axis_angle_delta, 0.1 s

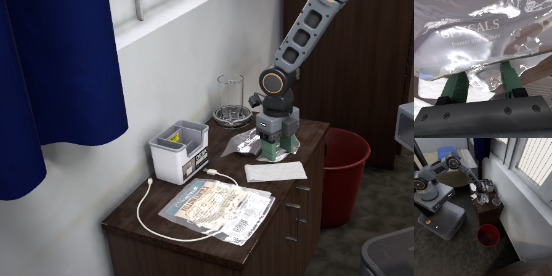R 405 350 466, 0 0 -100, 36 -93 0, 51. Camera -606 828 1106, 84 -25 -47, -32 -95 -6

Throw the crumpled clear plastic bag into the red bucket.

position: 0.0 0.0 -0.1
